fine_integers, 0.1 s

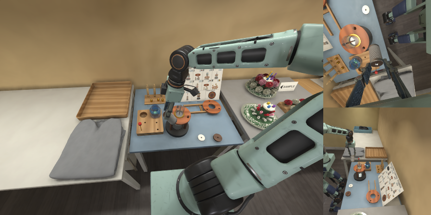R 351 76 305, 2 15 -99, -100 7 -1, 43. Base. Camera -3 129 762, 64 -5 -76, -8 -100 0
35142,7608,30471,-20650,22066,1458,4323,0,0,0

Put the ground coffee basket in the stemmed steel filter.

36996,5191,32447,-19357,21611,2849,3636,-2,-16,-1
